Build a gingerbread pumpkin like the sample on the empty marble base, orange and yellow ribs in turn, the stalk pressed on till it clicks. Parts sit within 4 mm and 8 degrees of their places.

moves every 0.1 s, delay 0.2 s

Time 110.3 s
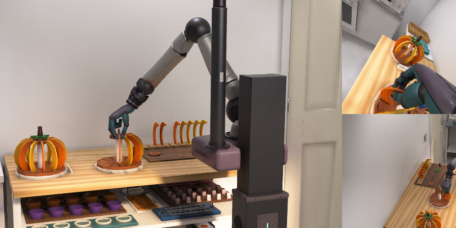C510 R444625824501600493401500488003t514537624i524555625m506554625r490541561l479540556e524515796

hold
hold
R500501499501498500500
R500502499501497501500
R500503499
hold
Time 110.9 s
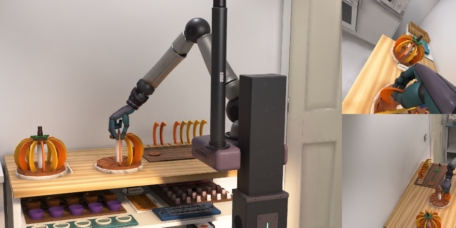C510 R445626823501600493401500488003t514537624i524555625m506554625r490541561l479540556e524515796

R501501500
R501501500500500500500
R501502500
R501502499
R502502499
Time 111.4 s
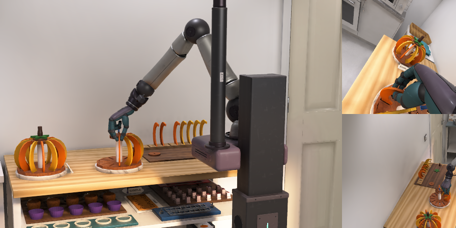C510 R444627823500600493401499486003t514537624i524555625m506554625r490541561l479540556e524516797

R502502499
hold
hold
hold
hold
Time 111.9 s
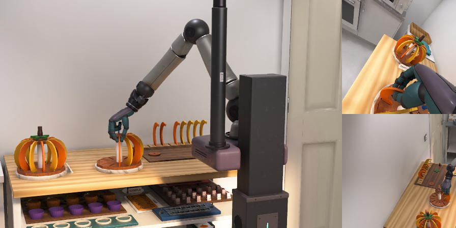C510 R444628823500600493401499486003t514537624i524555625m506554625r490541561l479540556e523516798

R502499499499499500500
R502499500498499501500
R502500501496499500500
R502500503495499500500
R501500503495500500500
R501499505495500500500
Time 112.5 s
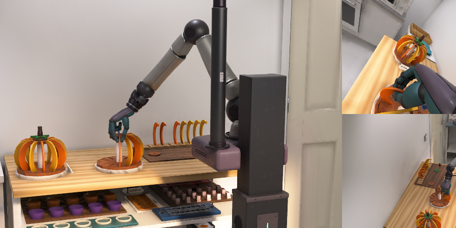C510 R444628824501599490401499484003t514537624i524555625m506554625r490541561l479540556e523517799

R501499504496500500500
R501500504496500499500
hold
hold
Rt501504499m500498499
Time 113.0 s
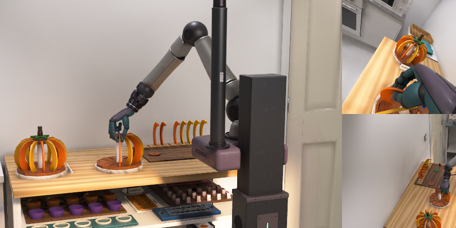C510 R444628825501599484401499485003t514537624i524555625m506554625r490541561l479540556e522518802

hold
hold
R501501501499500500500
R500503502497500500500
R500505503
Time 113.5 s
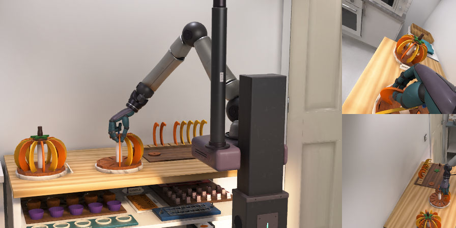C510 R444629825502599483401499485003t515536624i524555625m506554625r490541561l479540556e522519802

R500504503497500500500t500503500m500499500
R501503501t500501500i500499500
Rt500499500i500501500m500501500
Rt500497500i500503500m500503500
hold
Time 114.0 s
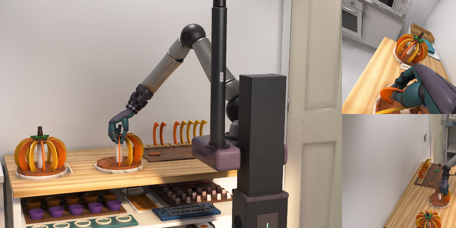C510 R444630826502598480401499485004t515536625i524555626m506555625r490541561l479540556e521521804

Rm500502500
Rt500501500i500502500m500502500r500500502l500500501
Rt500501500r500499503l500499502
Rl500499503
Rr500500502
Rr500500502
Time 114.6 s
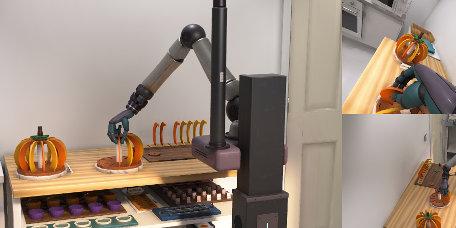C510 R444630826502598480401499485010t515534625i524559625m506559625r490541564l479540557e521521805

Rl500500501
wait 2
R501487499
R502475500501500500500t500498500i500502500m500503500
R506460506503499500500
R512455514506498501500m500502500
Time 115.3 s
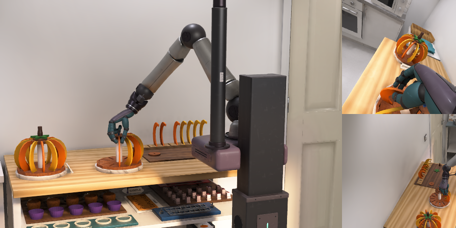C510 R444628826502598480401499485011t515534625i524560625m506559625r490540566l479539559e522519803

R524463533509498501500e519485490
R536477550511497502500e517491501
R545491563512497502500
R548499568512497502500
R549502570512497502500
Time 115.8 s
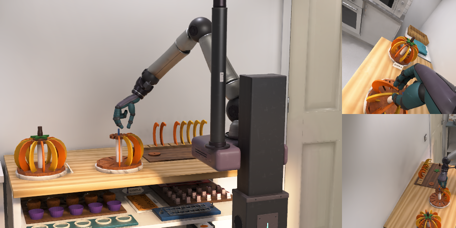C510 R453615841500600492402499481014t514532625i524561625m506561625r490540566l479539559e529514801

R549503569512497502500
R550504569512497502500
R550504569512497502500e511510527
R550504570512498502500e511513528
R550503570512498503500e512515530
